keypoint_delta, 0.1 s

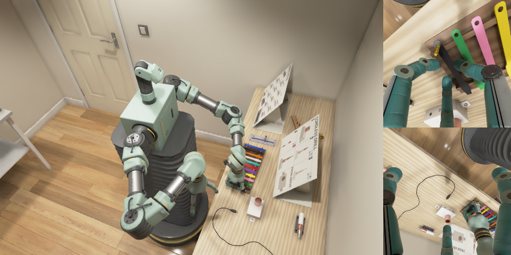R -51 1035 560, 0 100 0, 30 0 95, 142, tips 0 -82 147, 71 41 147, -71 41 147. L 144 1274 744, 0 100 0, 44 0 90, 27, tips 0 22 147, 19 -11 146, -19 -11 146. Base. Camera 2101, -6 73 68, 100 8 0

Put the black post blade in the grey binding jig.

R500500500500500500500500500 L499501498498500496502500504i500500500m500500500 B500500500
